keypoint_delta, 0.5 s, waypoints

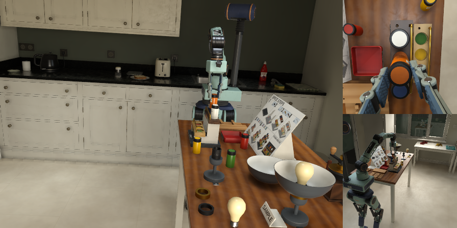R 257 356 1599, 2 99 -10, -96 0 -27, 38. Base. Camera 624, 2 29 96, 100 -6 0

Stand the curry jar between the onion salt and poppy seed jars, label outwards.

R500506497493500499510501503 B500500500
